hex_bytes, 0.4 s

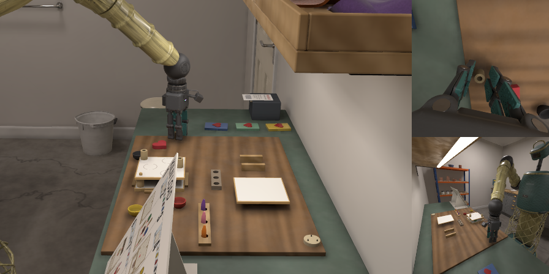R -85 621 1558, 1 100 1, -32 1 -95, 32. Base. Camera 660, 1 38 93, 100 -2 0

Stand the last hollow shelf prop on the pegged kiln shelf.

8037FF804800800800E42800800800
